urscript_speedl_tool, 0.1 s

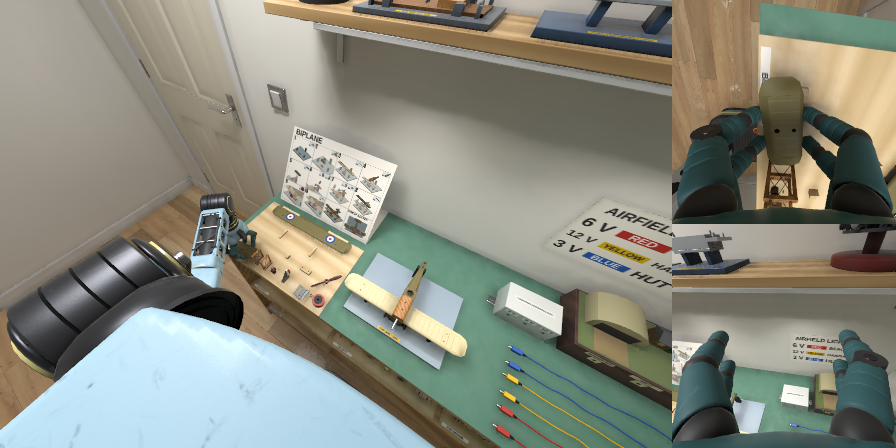R 469 140 87, 36 29 89, 92 5 -39, 112, tips 19 -66 131, 19 66 131, -19 66 131, -19 -66 131. L -326 696 436, 1 100 0, 47 0 88, 39, tips 19 25 131, 19 -30 131, -19 -27 131, -19 28 131. Base. Head 33 52. Camera 729, 0 79 62, 100 0 0

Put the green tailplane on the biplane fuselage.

speedl(in_tool([0.000, 0.000, 0.000, 0.00, 0.00, 0.00]), a=5) # right
rq_move(0) # right
set_thumb([0.000, 0.000, 0.000]) # right
set_index([0.000, 0.000, 0.000]) # right
set_middle([0.000, 0.000, 0.000]) # right
set_ring([0.000, 0.000, 0.000]) # right
speedl(in_tool([-0.004, 0.000, -0.094, -0.03, 0.12, 0.26]), a=5) # left
rq_move(200) # left
set_thumb([0.000, 0.000, 0.000]) # left
set_index([0.000, 0.000, 0.000]) # left
set_middle([0.000, 0.000, 0.000]) # left
set_ring([0.000, 0.000, 0.000]) # left
set_base([0.000, 0.000, 0.00])
set_head([0.00, 0.00])
